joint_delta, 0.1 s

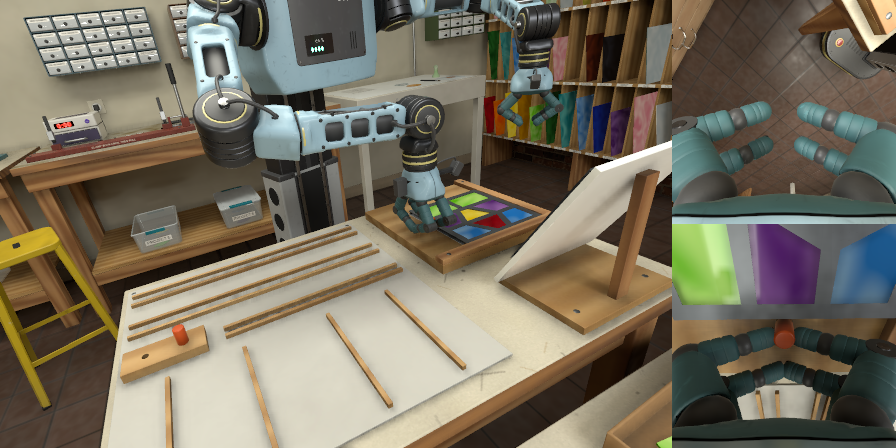R joints 48 27 -77 98 53 -87 82, 407 -65 867, 1 1 -100, 97 -25 1, 9, tips 19 -12 107, 19 13 107, -19 5 107, -19 -6 107. L joints 107 77 -124 117 -95 73 -109, 397 332 979, 0 0 -100, -86 -51 0, 20, tips 19 18 109, 19 -18 109, -19 -18 109, -19 18 109. Torso joints 795. Base. Camera 818 -554 1211, -74 52 -43, 62 77 -13

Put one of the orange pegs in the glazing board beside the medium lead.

R502496498497500493502506t500496500i500504500m500504500r500496500 L501501500502500501500501t500500500i500500500m500500500r500500500 B500500500
